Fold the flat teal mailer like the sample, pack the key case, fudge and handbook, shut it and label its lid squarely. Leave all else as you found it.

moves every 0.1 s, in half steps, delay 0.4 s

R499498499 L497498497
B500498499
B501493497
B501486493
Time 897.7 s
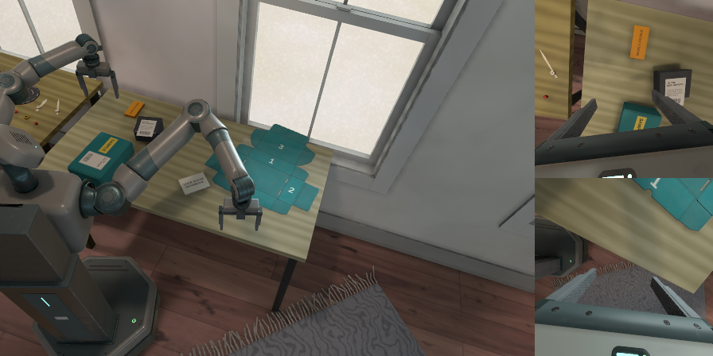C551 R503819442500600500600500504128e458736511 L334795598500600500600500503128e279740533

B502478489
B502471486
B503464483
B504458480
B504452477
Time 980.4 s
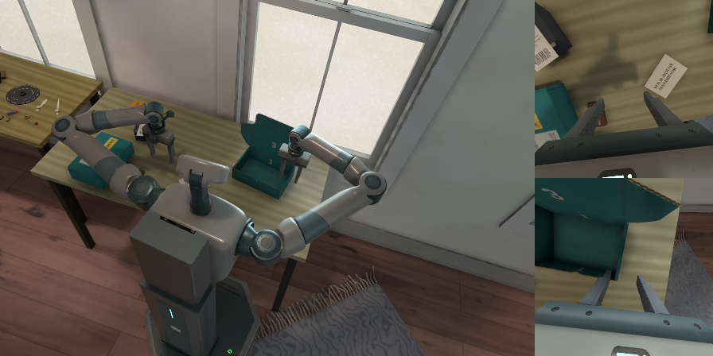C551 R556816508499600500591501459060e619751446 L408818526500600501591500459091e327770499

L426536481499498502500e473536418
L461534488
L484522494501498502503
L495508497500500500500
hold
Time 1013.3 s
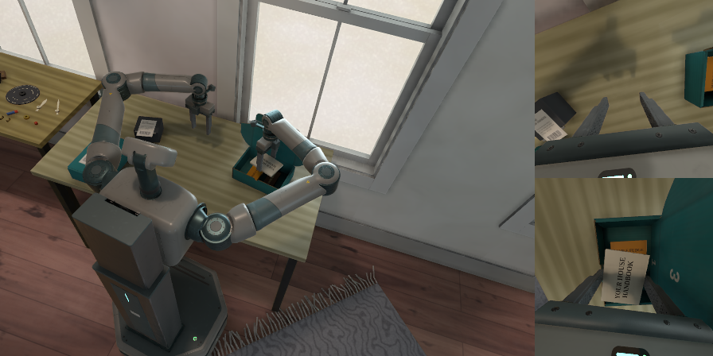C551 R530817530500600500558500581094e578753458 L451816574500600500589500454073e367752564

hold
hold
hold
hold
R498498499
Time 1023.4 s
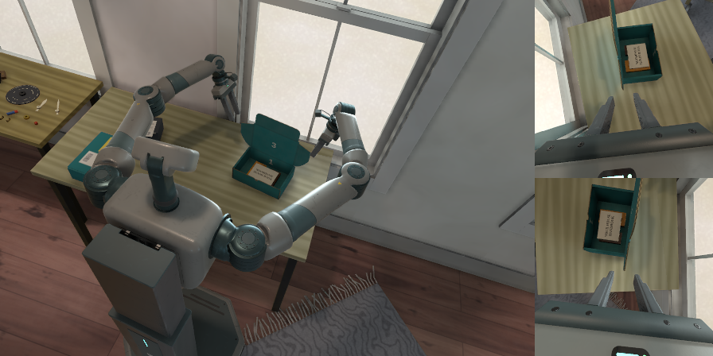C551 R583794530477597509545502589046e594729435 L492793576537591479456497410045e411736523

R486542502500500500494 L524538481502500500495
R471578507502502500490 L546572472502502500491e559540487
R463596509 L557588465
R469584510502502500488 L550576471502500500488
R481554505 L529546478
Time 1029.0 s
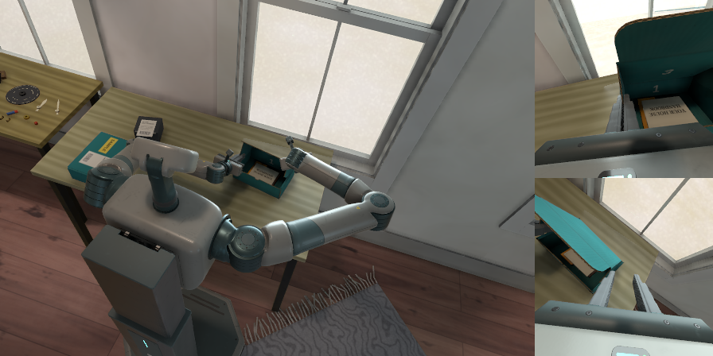C551 R561793515513581557593470521042e609727409 L503822543541543581590499455002e395790507

R401482550457434476506e383458656
R393498542459438477500e374470652
R401506532465446478500
R430508516476462486500
hold
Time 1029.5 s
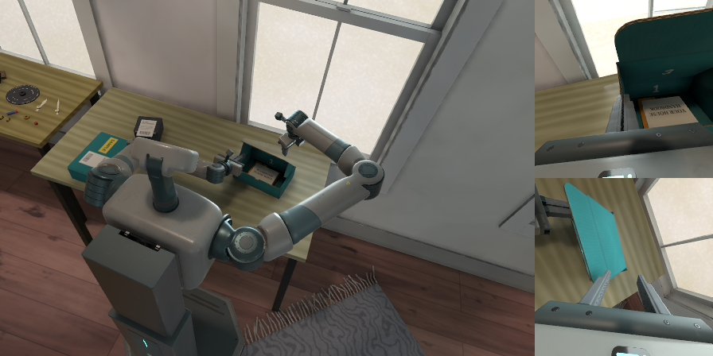C551 R550783525507594533567471569068e595713430 L503822543541543581590499455002e395790507

R487502499
hold
hold
hold
hold
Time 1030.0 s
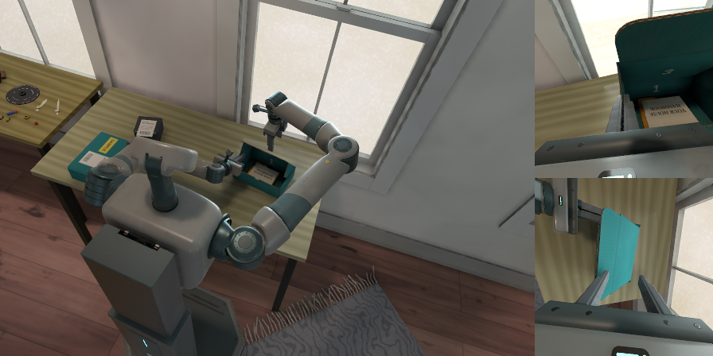C551 R537784530509598519545479587068e582709444 L503822544541543580589499455002e395790507

hold
R503504495
hold
hold
hold
hold
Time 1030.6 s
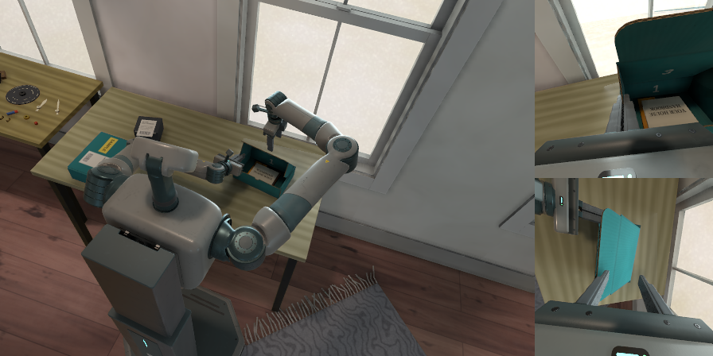C551 R536784530509598519544479587068e582709445 L503822543541543581589499455002e395790507

R498510484
R493522471500502498500
R488536460
R483546459
R487558464500500500500
R491568471
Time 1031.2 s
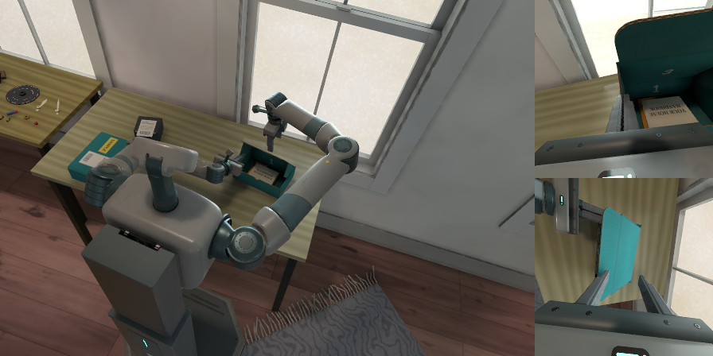C551 R536784529509598519544479587068e582709445 L503822543541543581589499455002e395790507

R496574484e484544527
R503576497
R509570510
R515564519
R516554523
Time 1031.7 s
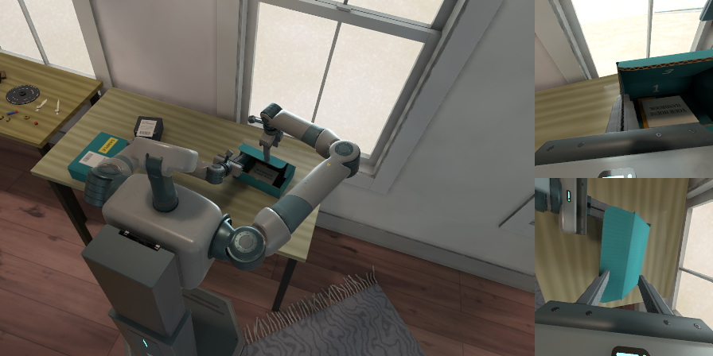C551 R534794523510598520545478587068e584713444 L503822543541543581589499455002e395791507

R517546525501500498489
R516538523
R513528519
R509520512502500500500
hold
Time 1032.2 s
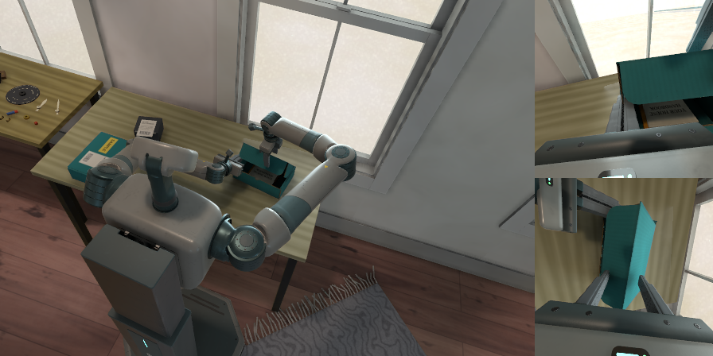C551 R535806526510598518545479587057e583721446 L503822544540543581590500456002e395790507

hold
R504502501502500500484
R504502499
hold
hold
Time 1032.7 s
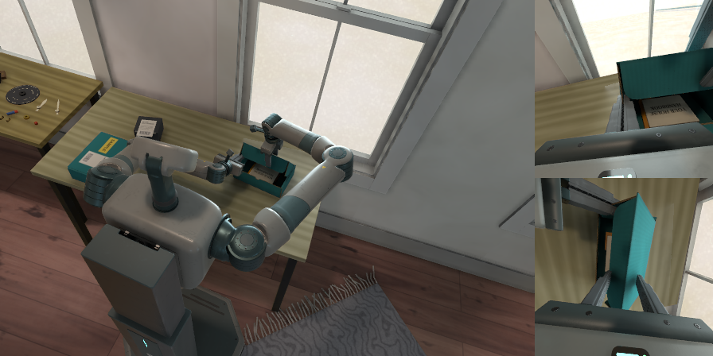C551 R536810529510598519544479587057e582723447 L503822544539544581590500456002e396790507

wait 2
L500500502500500500513
L498502500502500501500
L483500475
L467498442
R498508492507498496500 L450496418e457518486
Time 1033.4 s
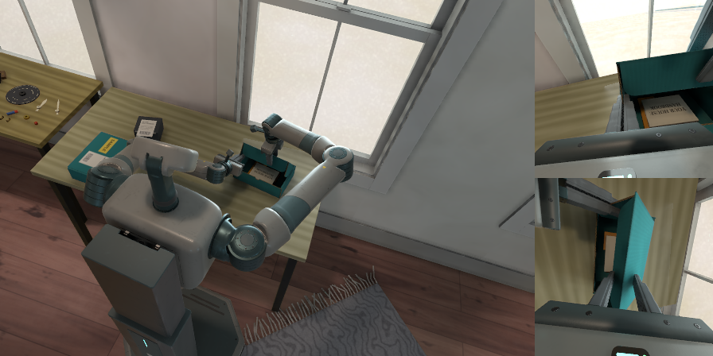C551 R537810529510598520544478587043e582723447 L503822544540543581590500456002e395790507

R495514487516496492496 L437492417498500500500e449512488
R493526479527496485500 L419488450487500507500e427482504
R489538472535498483500 L403482492474500513500e404446518
R488550468539498482500 L397472541462498520500e393410534
R486556469539498482503 L405466564458498521500e398392538
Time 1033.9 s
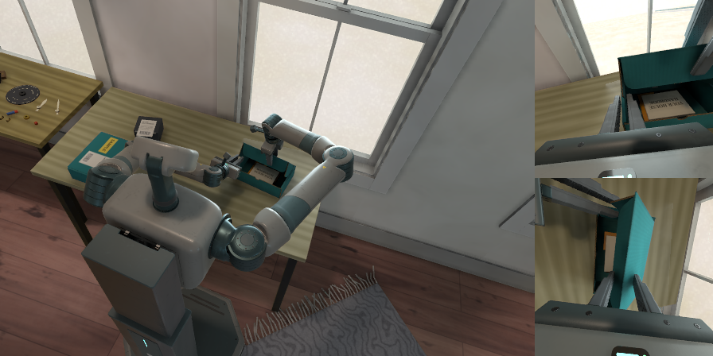C551 R537810529511597520544477587043e583723447 L499822538540543581590500456015e392792506

R486556470528498487500e484548519 L436470556467500517500
R489552474513500495500e482544519
R492542477497500503500e480522520
R493530479482500509505e482510517 Le484492500
R495520481472500513500e482498517 Le487498497
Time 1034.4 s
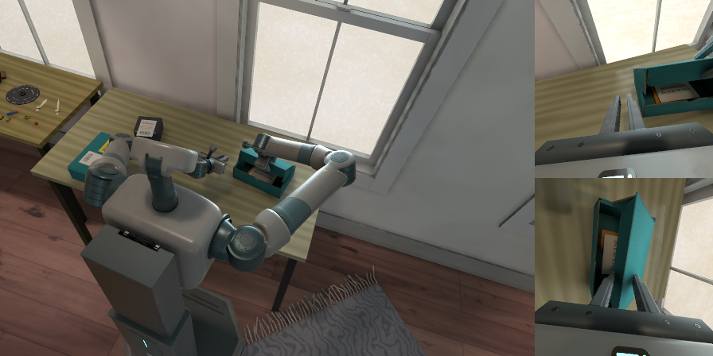C551 R535816525521588542539453579044e585727445 L481818537535559573590501456015e378783509

R496514485469500516500
R497514486467500517500
R497516486465500517504
R497516488463500518500
R497516488465500517500
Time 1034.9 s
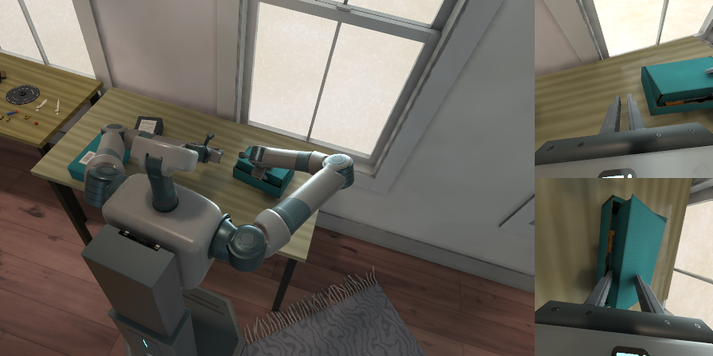C551 R533824521521588542539453579052e585731446 L477816541533566567590500455015e373776511

R498516490467500517500
R498516490471500516500
R498516492472500513500
R499518494474500513503
R499520494482500509500
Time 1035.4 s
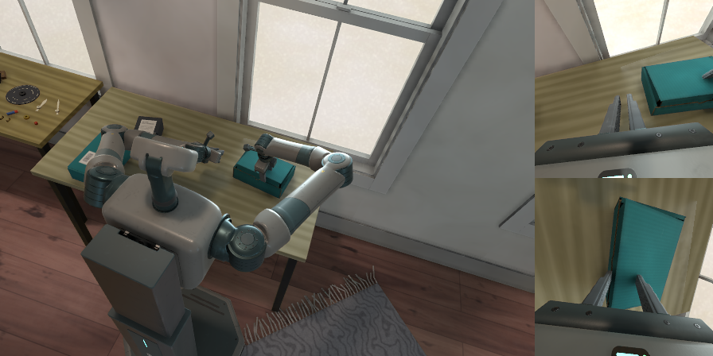C551 R532826519509598518543480588056e583731447 L477816541533566567590501456015e373776511

R501524496
R501520496
hold
hold
hold
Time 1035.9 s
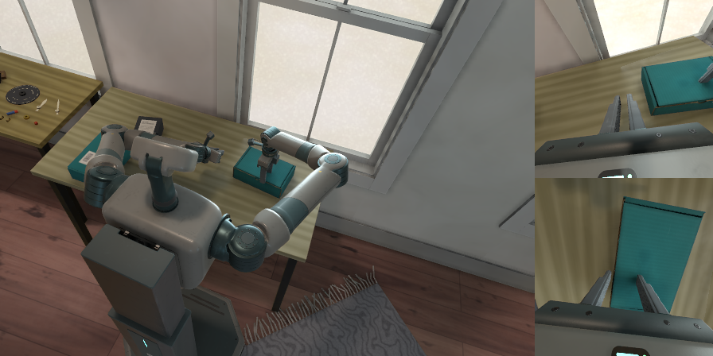C551 R531829518501600501544499590059e581735449 L477816541533566567590501456015e373776511

hold
hold
L503502497
L505504497
hold
hold
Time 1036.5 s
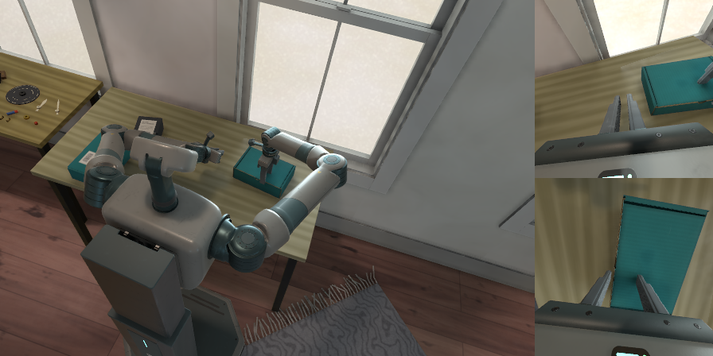C551 R531830518501600501544498590059e581735449 L477816541533566567590501456015e373776511

hold
R501478498e478492520 L464500503507514511500
R505446503e480474518 L424500511512530524500
R518416522e476462521 L389500516519544532500
R529402542498500500497e468462527 L374498516522550536504
R545410563500500500497e457474536 L372500514522552536500
R557420576500500500460e449484542 L372504516522552538505
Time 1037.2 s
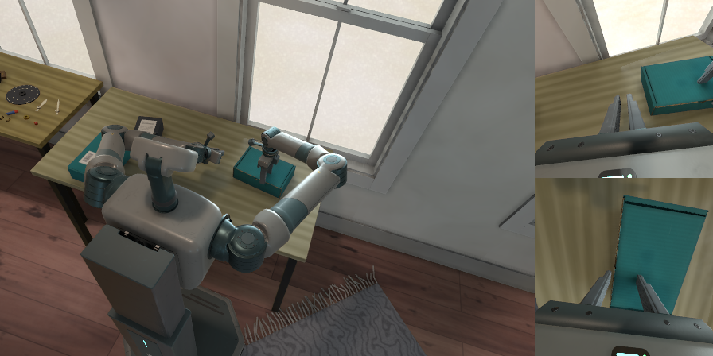C551 R531830518501600501544499590059e581735450 L477816541533566567589502454015e373776511

R565426585500500500460e438488549 L371504521523548540500
R563432583500500500473 L367506522527546541504
R546450558 L361510521531538542500
R526472530 L357512522536532542504
L356514525542524543500
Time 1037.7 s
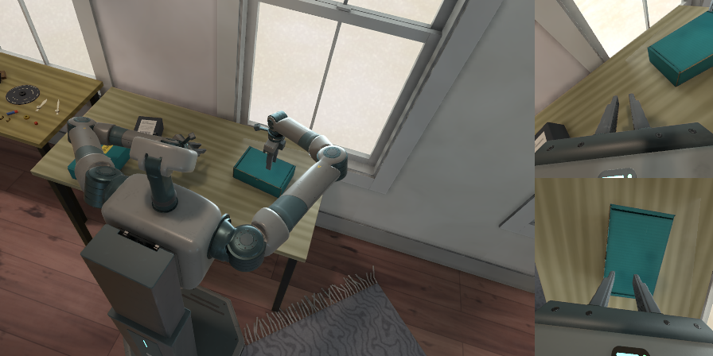C551 R537813527501600500544500590026e579726451 L453816545539565565567528431024e344762504

L356516527546516542500
L357518528552508540500
R501502498 L357520530553502538504
L361520529557498537500
L362520527556498535500
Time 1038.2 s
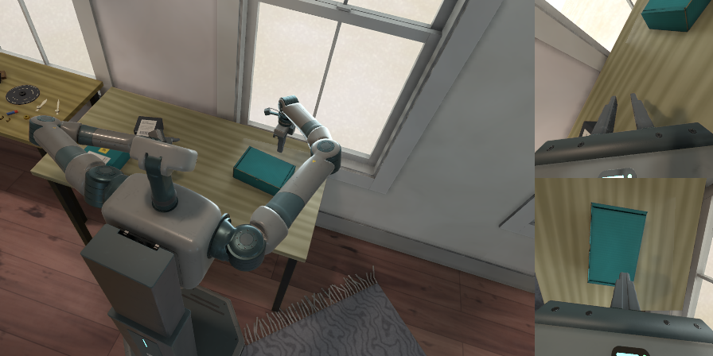C551 R545804538500600499544501590000e573724455 L423818551538561570533561428032e318750485

L364518526558496535500e486510477
L373516526556496533500
L408518534544498526500
L448522540529500517500
L480518534515500509500
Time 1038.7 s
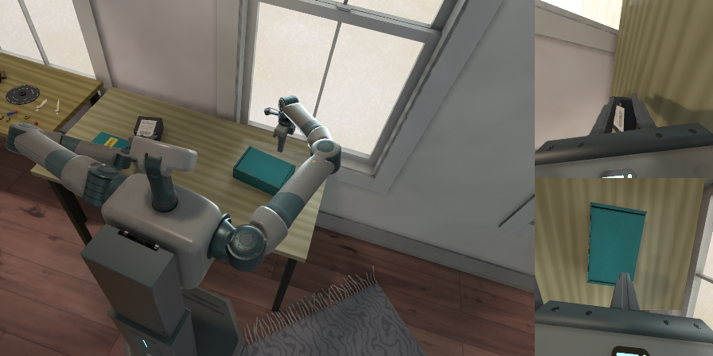C551 R546804539500600500544500590000e573724455 L397822557526543587515587453036e310749475

hold
L500504506
hold
hold
hold
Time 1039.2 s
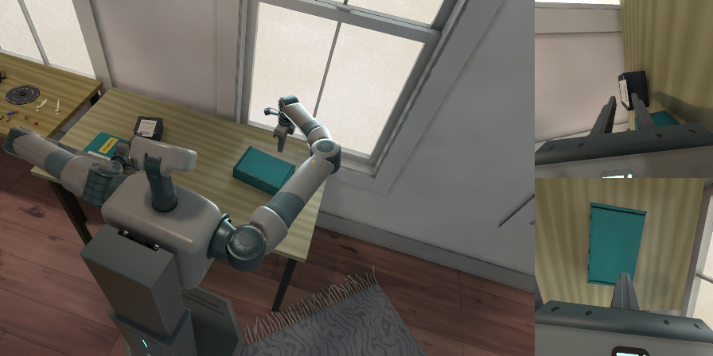C551 R546804539501600500544500590000e573724455 L380826565520521596500598479036e310752474

L509504518
L516506537
L520510553
L515510552
L509508537500498500500
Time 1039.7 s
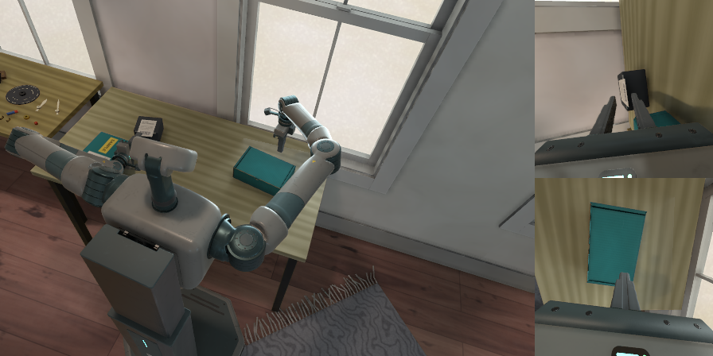C551 R546804539501600500544500590000e573724455 L379827565520521596500598479036e310752474

hold
hold
L501498498500500500488
hold
hold
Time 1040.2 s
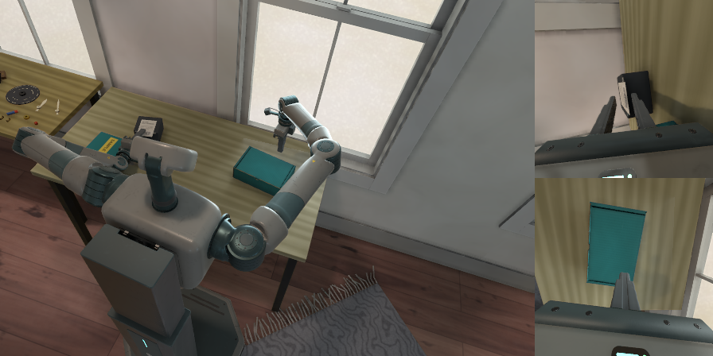C551 R546804539501600500544500590000e573724455 L382828574520521596500598479036e314756478

hold
L501500498502500501476
hold
hold
L501498498500500500500
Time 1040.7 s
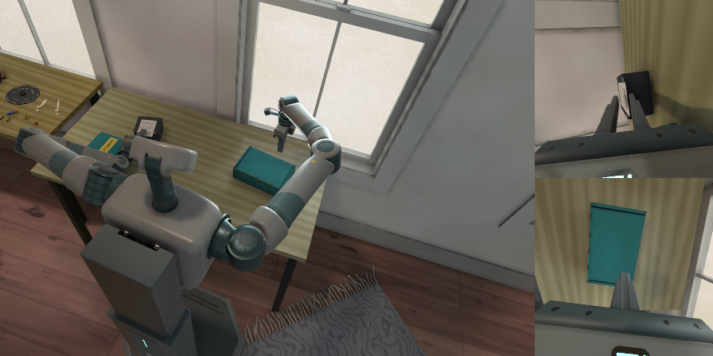C551 R546804539501600500544500590000e573724455 L382828575519521596500598479024e314756478

hold
hold
hold
hold
L501500498
